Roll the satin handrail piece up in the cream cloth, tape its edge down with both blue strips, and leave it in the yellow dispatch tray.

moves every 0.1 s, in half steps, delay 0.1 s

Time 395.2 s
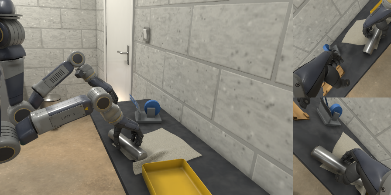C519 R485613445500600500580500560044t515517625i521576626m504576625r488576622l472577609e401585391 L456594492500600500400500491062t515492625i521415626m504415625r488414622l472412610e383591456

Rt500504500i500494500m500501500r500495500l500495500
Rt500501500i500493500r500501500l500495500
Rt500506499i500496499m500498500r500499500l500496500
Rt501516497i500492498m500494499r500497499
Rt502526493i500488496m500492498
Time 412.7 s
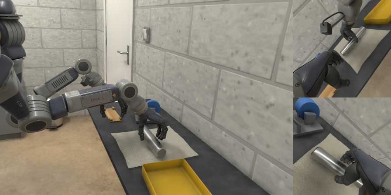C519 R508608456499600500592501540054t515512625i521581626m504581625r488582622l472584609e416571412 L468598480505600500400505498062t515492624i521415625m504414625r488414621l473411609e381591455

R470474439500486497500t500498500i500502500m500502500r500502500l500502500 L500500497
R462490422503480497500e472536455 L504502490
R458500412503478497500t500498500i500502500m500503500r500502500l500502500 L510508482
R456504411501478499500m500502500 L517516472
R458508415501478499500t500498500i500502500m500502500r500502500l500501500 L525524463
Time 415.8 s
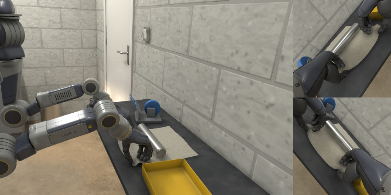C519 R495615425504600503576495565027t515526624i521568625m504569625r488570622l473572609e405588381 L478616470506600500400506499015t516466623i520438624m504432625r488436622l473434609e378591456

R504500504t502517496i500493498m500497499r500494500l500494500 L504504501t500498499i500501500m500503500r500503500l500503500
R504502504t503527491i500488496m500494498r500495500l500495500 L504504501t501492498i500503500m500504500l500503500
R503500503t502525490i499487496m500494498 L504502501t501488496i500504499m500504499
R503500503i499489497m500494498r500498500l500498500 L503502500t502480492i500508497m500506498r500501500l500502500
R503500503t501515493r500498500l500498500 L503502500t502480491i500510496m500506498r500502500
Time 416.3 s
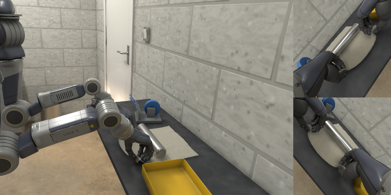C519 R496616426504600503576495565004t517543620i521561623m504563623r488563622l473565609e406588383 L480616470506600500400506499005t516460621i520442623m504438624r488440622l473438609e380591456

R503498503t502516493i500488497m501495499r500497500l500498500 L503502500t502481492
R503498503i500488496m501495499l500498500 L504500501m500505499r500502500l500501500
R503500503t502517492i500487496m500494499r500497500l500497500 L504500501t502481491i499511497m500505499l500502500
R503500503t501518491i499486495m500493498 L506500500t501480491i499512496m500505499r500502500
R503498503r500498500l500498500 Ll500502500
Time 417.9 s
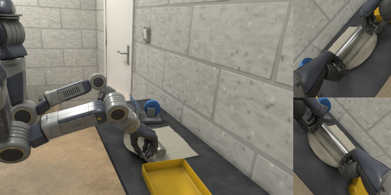C519 R500610427499600503579499562002t517543621i520561625m504561625r488556622l473558609e411583395 L483610473501600497400501495000t517458622i521443625m505443625r488447622l473445609e390590453

R504490496l500499500
Rr500499500 L499496501m500508497
Li499517493r500501500l500501500
Li500518493
hold
R500498497 L499498501t502475487
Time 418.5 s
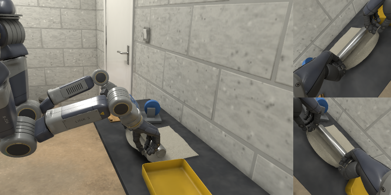C519 R501608427497600502579501561002t517543622i520561625m504561625r488555622l473557609e412583396 L484608474501600496400500494000t516458623i521442625m503444625r488448622l473446609e391589453

R504494499500502503500 L504494504499498504500l500501500
R511488503501506507500e520480534 L511488506496496507500t501474487r500501500
R524480507501508513500 L523480511492492508500
R534474508500510520500 L531474517487490513500m501507496e576472489
R542474511499512524500 L538476518484488518500
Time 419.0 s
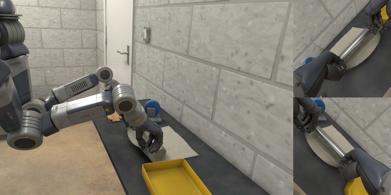C519 R505605428490599503581506558002t516543622i520561625m504560625r488555622l473557609e420576406 L487605476495599491401494489000t518458623i523443625m503445625r488449622l473447609e403585451

R547480513497512525500t502522489 L544480518484488521500
R549488513496512527500 L548488520484488524500
R549498516493512530500 L549496521487490527500
R551506517492510528500 L548506520490490527500
R549514516489508525500i500484494 L548514520492490525500m501507497
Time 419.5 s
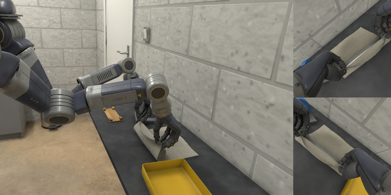C519 R516601432466594502583528549002t516543622i520560625m504560625r488555622l473557609e438563413 L499602480477594476406472482000t518458623i523443625m504445624r488450621l473447609e423574454

R545520514489508523500 L544520518493492524500
R538522513490508518500m500492497 L537524517496494521500
R527520510493506513500 L525520511499496516500
R516514504496504507500i498484494 L514514506500496508500
R504506501497502503500m501492497 L503510503500498503500
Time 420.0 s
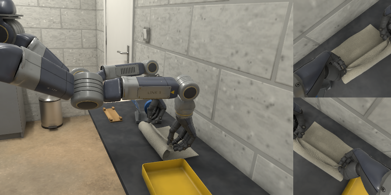C519 R528606436447585497577550539002t517543622i522559625m504560625r488555622l473557609e460548407 L510606484458585468416451479000t518458623i523443625m504445625r488450621l473447609e439556465

R497504500 L499506501t501474487
R500504500t501516493i500488496m501494498r500501500l499501500 L499506501t500481492i497513495m500505498r500498500l499498501
R504506501t500500499i500497499m500500499r500506500l499506500 L501508501t498496498i497504498m500499499r500493500l499493501
R506508503t499489502i500503500m500504500r500508500l500507500 L504510501t497510501i498494500m500492500r500490500l500490500
R504508501t498488502m500503500r500507500l500507500 L506510503t497509501i498497500m500496500l500495499
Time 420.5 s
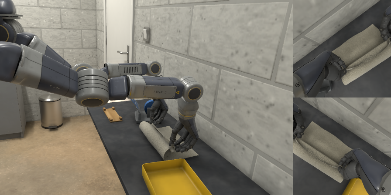C519 R529607437446584496577551538003t517542622i521560625m504560625r488557622l472559609e462547406 L511607484458585467416450478000t518458623i522443626m504444625r488447621l472445610e439554467

R503508503t498483502i500509500m500508500r500509500l500508500 L504508501t497517501i499490500m500490500r500491500l500492500
R501506504i500505500m500504500r500504500l500505500 L503506500t497512501i500496500m500496500r500495500l500494500
R501500504t498486501i500506501m500505501r500505500l500505500 L503500500t497515500i500493500m500493500r500492500l500490500
R503492503t498490500i500504500m500503500r500504500l500504500 L504494501m500497500
R506484503503500497500t498490500i500505500m500505500r500506500l500506500 L507484501500500497500t498511500i500494500m500494501r500493500l500493500
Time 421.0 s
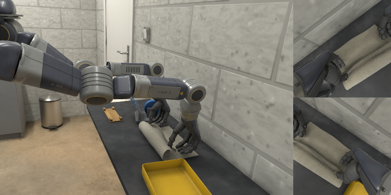C519 R531608438446584496577551538030t516523624i521567625m504567625r488567622l473569609e466544404 L514609485458585467416450478027t516476624i521434625m504433625r488435621l472432609e441551469

R506476506503500494500t500499500i500504500m500504500 L507476501500498494500t499508500i500495500m500495500r500495500l500495500
R496474507507502487500t501500500i500506500m500506500r500506500l500506500 L500476494503498486500t500502500i500494500m500494500r500493500l500494500
R482478504513504482500t501501500i500506500m500506500r500506500l500506500 L490480484504496479500t501499500i500495500m500495500l500495500
R470482501516504476500t500497500i500506500m500507500r500507500l500506500e421552542 L480482477506496472500t501500500i500494500m500494500r500493500l500494500
R465484501517506472500t500498500m500504500r500504500e414552535 L476482476506494466500
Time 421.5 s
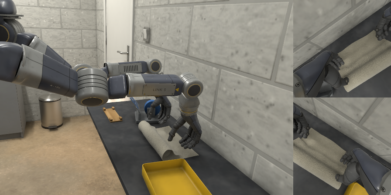C519 R532603440454589502582541540044t515517624i521576625m504575625r488576622l473578609e459549409 L515604485467589468412459476045t514485624i521425625m504425625r488424621l472422609e438557464

R463486500518506470500t500494500i500506500m500506500r500506500l500505500e412554523 L475484475507494465500t501505500i500493500m500493500r500493500l500494500
R466486500517506469500t500497500i500503500m500503500r500503500l500503500 L475486475507494465500t501503500i500497500m500497500r500497500l500497500
R466486500517506469500t500493500i500507500m500507500r500507500l500507500 L476488476506494466500t500507500i500493500m500493500r500493500l500493500
R466486500518506470500t500497500i500503500m500503500r500503500l500503500 L476486476506494466500t500503500i500497500m500497500r500497500l500497500
R467488501520506472500t500492500i500507500m500507500r500507500l500506499 L476486476506494466500t500508500i500493500m500492500r500493500l500494499e429542475
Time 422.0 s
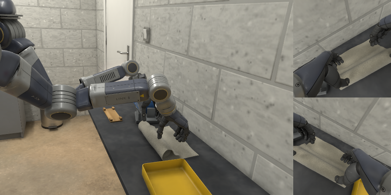C519 R524600441482597519591509539057t515511624i521583625m504583625r488584622l473586609e434564414 L510600478500596473405491469057t515489624i521417626m504417625r488416622l472414609e420576451

R469488500517506475500t500497500i500503500m500503500r500503500l500502499 L477488477506496469500t500503500i500497500m500497500r500498500l500498499
R477490500511504480500t500494500i500505500m500505500r500505500l500505498 L483492483504496476500t500506500i500495500m500495500r500495500l500495498
R486494500507502487500l500503499 L489496489503498486500m500497500l500497499
R493498501i500503500m500503500 L494498494501500493500i500497500l501499500
R497500500501500499500 Ll501500500
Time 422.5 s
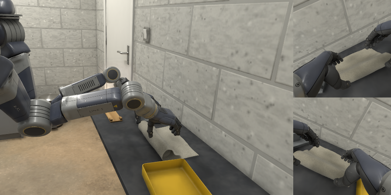C519 R518597442504594532592484535073t515503625i521590625m504590625r488591622l472593608e418574409 L506598473525594479408517466073t515497624i521410626m504409625r488409622l472407608e403585448

hold
Ll500499500
R499500499i500499500 L499500499t500499500
R499510499 L500508500
R500520500501500499500r500499500l500499500 L500520500501498499500t500498500i500499500r500501500l499500500
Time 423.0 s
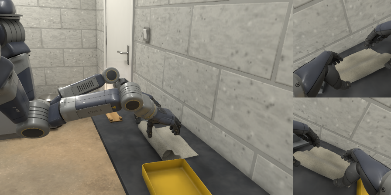C519 R518597442505594533592483535075t515502625i521592625m504592625r488592622l472594608e418574408 L506598473526594479408518466075t515498624i521408626m504408625r488408622l473407608e403585448

R503532500501500496500t501504500i500498500m500499500 L500534500t500499500i500501500m500501500
R503542500t500502500m500497500r500498500l500498501e496510487 L503542500501498496500t500498500i500503500m500503500r500502500l500502501
R503542500503498497500t500503500i500498500m500499500e497508492 L503542500t500495501i500501500m500501500
R503534500t500507500i500495500m500497500r500497500l500497501e499508490 L501534499500500497500t500496500i500502500m500503500r500503500l500503501
R500520500500500497500t500501500i500499500m500499500 L499520499t500497500i500501500m500501500r500503500
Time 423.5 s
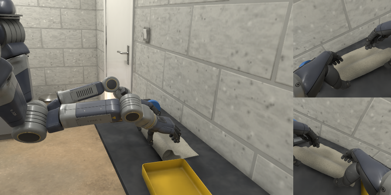C519 R519606442507594534592480535071t515504625i521589625m504590625r488590622l473592608e416577405 L507607474528594480409520464070t515495624i521410626m504410625r488410622l472408608e399587449

R497506500t500504500i500497500m500497500r500496500l500496501 L497506500t500494500i500503500m500502500r500504500l500504501
R496502499t500501500i500498500m500497500r500498500 L496500499t500498500i500504500m500504500r500503500
Rt500502500m500499500r500495500l500495500 L496500499t500497500i500504500m500505500r500504500l500504500
R496500499t500507500i500496500m500498500r500495500l500496500 L497500497i500504500m500505500
R496500499t500504500i500495500m500495500l500497500 Lt500497500i500504500m500505500r500505500l500504500
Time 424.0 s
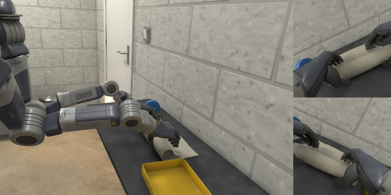C519 R519609442508594534591479535062t515509625i521585625m504587625r488584622l473585610e416578403 L507610473529594480409520465059t515490624i521415626m504415625r488416622l473415609e397587449

R496502499t500503500r500497500 L496500499t500497500i500504500m500504500
Rt500503500i500496500m500495500r500496500l500497500 Lt500498500i500501500m500501500r500505500l500504500
R496500499i500497500m500495500 L496502499t500494500i500503500m500501500r500504500l500504500
R497500497500500503500t500503500m500499500r500495500l500495500 Lt500501500i500501500r500504500l500504500
R500500500497500508500i500498500m500497500r500498500l499499500 L500500500497500508500t500496500i500503500m500502500r500503500l500503500
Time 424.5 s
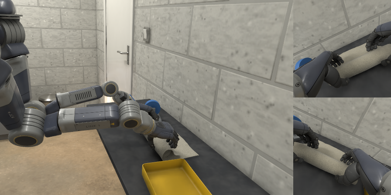C519 R518610442508594534591479535050t515514625i521579625m504580625r488579622l473581609e415579403 L506610473529594480409521465052t515486624i521419626m504419625r488422622l473420609e396587449

R506500503493500516500t500503500i500498500m500499500r500495500l500495500 L504500501494500517500t500492499i500505499m500504499r500504500l500503500
R508500503490500524500t500507499i500496500m500497500 L511500503490500524500t501488498i500506499m500504499
R511500503489500531500t501512498i500494499m500496499r500495499l500496500 L513500504489500531500t501488498i500506499m500505499r500504500l500503500
R513500504486500534500t501512498i500494499l500497500 L513500504489500534500m500504500r500505500
R513500504486502534500t500510499r500498499 L513500504487500533500r500502499
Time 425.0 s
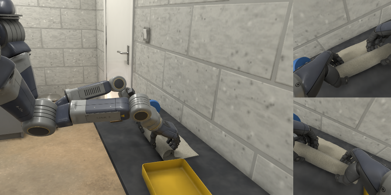C519 R519610443490596528593499536045t515517624i521576625m504577625r488576622l473575609e424572410 L508611474512596473407502464045t515483624i521424625m504423625r488423622l473424609e408583449

R511500503487502533500t500507499i500497500m500498500 L513500504486500534500t500490499l500502500
R510500504487500533500t500506500r500499500 L513500504486500534500t500492499i500503500
R510500504487500533500t500504500i500498500r500499500 L513500504489500531500t500493500r500501500
R508500503489502528500m500499500 L510500504490500530500t500494500i500501501m500502500
R506498500493502518500t500503500i500499500r500500499l500501500 L506498503494500517500t500495500m500501500r500499500l500499500
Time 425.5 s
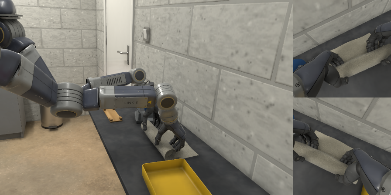C519 R522610444460590516588533534045t515516625i521576625m504577625r487577622l473574609e443559414 L510611475481590461412467467045t515484624i521425625m504424625r488423621l473426609e427570454

R501496499497500506500t500500499i500503500m500502500r500503500l500506500 L501496501499500504500t500499500i500497500m500497500r500497500l500494500
R499494499501500496500t500497500i500505500m500504500r500505500l500509500 L499496499501500496500t500503500i500495500m500495500r500495500l500491500
R497494500504500490500 L499494499504500490500t500502500m500496500r500496500
R497494500506500489500t500495500i500505500m500505500r500505500l500506500e482506507 L497494497504500490500t500505500i500494500m500495500r500493500l500494500
R496494499506500489500t500497500m500503500r500503500 L497492497504500490500t500503500i500497500m500497500
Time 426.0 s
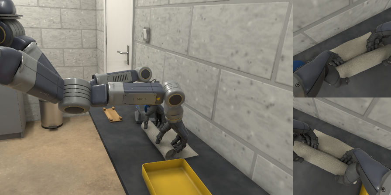C519 R523610444456589514587538533051t515513625i521580625m504580625r488581622l473582610e447556413 L511610475477589460413463467051t515487625i521420626m504420625r488420621l473418609e430567455

R496488499504500487500t500495500i500505500m500505500r500505500l500505500 L497488500504500487500t500505500i500495500m500495500r500494500l500495500
R496478499504500484500m500503500r500503500 L496480499506500483500r500498500
R494460497508500480500t500494500i500506500m500506500r500506500l500502500 L494460497507500479500t500506500i500494500m500494500r500496500
R493446496508500477500t500496500i500503500m500503500r500503500l500502499 L493444496508500477500l500497499e480516477
R494448497507500479500t500496500i500504500m500504500r500504500l500504499 L493448496508500480500t500504500i500496500m500496500r500496500l500496499
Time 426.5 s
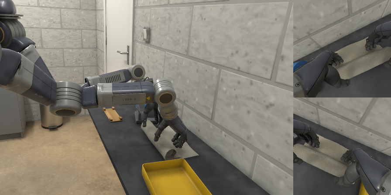C519 R523603444471593521592521534066t515506625i521588625m504588625r487588622l473589609e436561416 L511603475492594466408480465066t515494625i521412626m504412625r488412621l473411609e424572450

R493464499506500483500 L494464497506500486500
R489484494503500483500m500502500r500502500 L499480499503500492500
R482502490499502479500l499503499 Lm500499500
R475510486497502475500e439538482
R470510484497502472500
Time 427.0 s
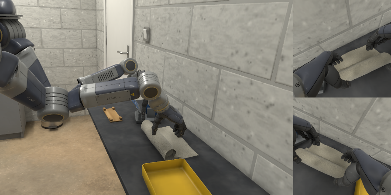C519 R521597443488597523594504534072t515504625i521590625m504590625r487591622l473591609e428566415 L511597475501595469407490465072t515497625i521410626m504410625r488409621l473409608e422574449

R470510482497504469500
R470512482497504469500
R470512482496502470500
R472512483496502470500
R472512483499502470500
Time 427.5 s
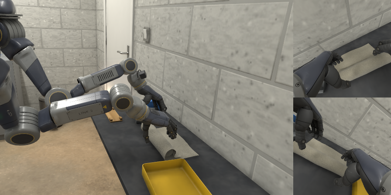C519 R514600438517597520592478532072t515503625i521590625m504590625r487591622l472592608e410579402 L511597475501595469407490465072t515497625i521410626m504409625r488409621l473409608e422574449

R470512484499502470500e453534422
R473512484497502472500e462524428
R479508487497502477500e475516438
R487504493499502487500e489508466
hold
